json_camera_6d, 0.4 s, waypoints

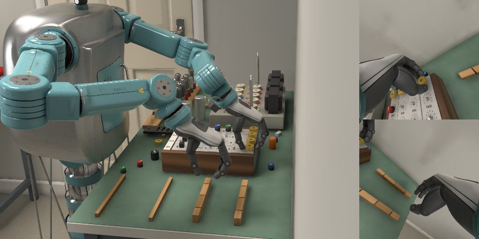R 66 120 1105, 5 93 36, 97 4 -23, 30, tips 15 24 124, 24 69 126, 6 69 125. L 198 71 1344, 5 93 35, -100 6 -1, 27, tips 15 -26 124, 24 -68 125, 7 -68 125. Base. Camera 643, -6 -93 -36
{"right": {"position": [0.066, 0.120, 1.105], "rotation": [0.232, -0.361, 0.903, 0.971, 0.036, -0.235], "gripper": 0.030, "thumb": [0.015, 0.024, 0.124], "index": [0.024, 0.069, 0.126], "middle": [0.006, 0.069, 0.125]}, "left": {"position": [0.198, 0.071, 1.344], "rotation": [0.035, 0.352, -0.935, -0.998, 0.062, -0.014], "gripper": 0.027, "thumb": [0.015, -0.026, 0.124], "index": [0.024, -0.068, 0.125], "middle": [0.007, -0.068, 0.125]}, "base": [0.000, 0.000, 0.000]}

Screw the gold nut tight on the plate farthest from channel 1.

{"right": {"position": [0.066, 0.120, 1.104], "rotation": [0.231, -0.361, 0.903, 0.971, 0.036, -0.235], "gripper": 0.030, "thumb": [0.015, 0.024, 0.124], "index": [0.024, 0.070, 0.126], "middle": [0.007, 0.069, 0.125]}, "left": {"position": [0.198, 0.070, 1.346], "rotation": [0.026, 0.353, -0.935, -0.998, 0.059, -0.006], "gripper": 0.010, "thumb": [0.015, -0.037, 0.124], "index": [0.024, -0.058, 0.125], "middle": [0.007, -0.057, 0.125]}, "base": [0.000, 0.000, 0.000]}
